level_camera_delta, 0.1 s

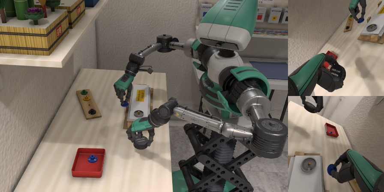R -66 753 1213, -1 100 -1, -62 -1 -78, 4, tips 15 33 124, 16 60 125, 7 45 63, -10 41 57, -22 41 51. L 21 731 880, -1 100 0, 90 0 -43, 49, tips 15 -15 124, 24 -78 125, 6 -80 126, -10 -43 55, -22 -42 50. Base. Camera 864, 2 51 86, 100 -4 0

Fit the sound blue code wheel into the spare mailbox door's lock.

R541495480500491500496t501511497i502489496m500500500r499501499l500500500 L489499541500500500485t502468492i498515498m500518495r500501500l500500500 B500500500
